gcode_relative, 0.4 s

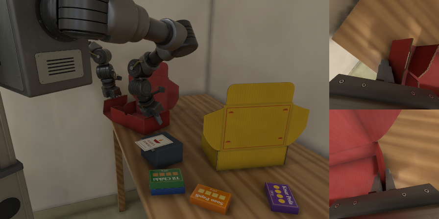R 540 -72 41, 50 -5 -86, -10 -99 1, 9. L 574 260 36, 25 -1 -97, -10 -100 -1, 0. Base. Camera -267 -739 475, 74 58 -34, 62 -79 0

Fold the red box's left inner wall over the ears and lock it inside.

T1 G91 G1 X0.0 Y0.0 Z0.0 A0.0 B0.0 C0.0 S0.4
T2 G91 G1 X-2.8 Y-29.1 Z31.0 A0.0 B0.0 C0.0 S0.2
